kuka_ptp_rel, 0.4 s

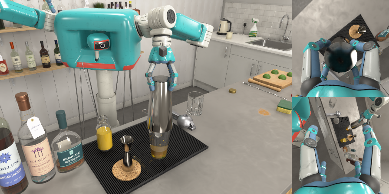R joints 99 44 -32 105 112 -88 108, 323 -21 539, 10 64 -76, 98 -19 -3, 126, tips 0 -73 123, 72 0 123, 0 72 123, -72 0 123. L joints 64 69 -40 92 -105 95 -4, 542 396 289, 33 5 -94, 76 -61 23, 64, tips 0 40 123, 38 0 122, 0 -38 122, -39 0 122. Torso joints 671. Camera 1187 454 577, -88 -15 -45, -17 99 0

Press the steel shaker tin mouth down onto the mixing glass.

R: PTP_REL {A1 0.04, A2 -0.05, A3 -0.03, A4 -0.10, A5 -0.01, A6 -0.02, A7 -0.04}
L: PTP_REL {A1 0.21, A2 0.21, A3 0.12, A4 -0.02, A5 0.16, A6 -0.03, A7 -0.10}
L: GRIP(49.1)
